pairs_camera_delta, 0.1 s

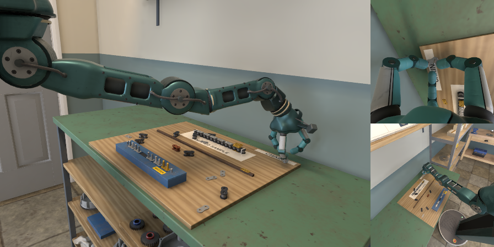R 332 102 821, 16 92 35, -99 14 10, 21, tips 0 -19 136, 16 9 136, -16 10 136. Base. Camera 368, 3 -95 -30

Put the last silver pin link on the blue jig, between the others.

position x=-1 y=+8 z=+2 rotation rx=-0.1 ry=+0.0 rz=+0.0 grip=-2 thumb thumb_x=+0 thumb_y=+1 thumb_z=-1 index index_x=-2 index_y=-1 index_z=-1 middle middle_x=+2 middle_y=-1 middle_z=-2 | base forward=+0 left=+0 turn_left=+0.0
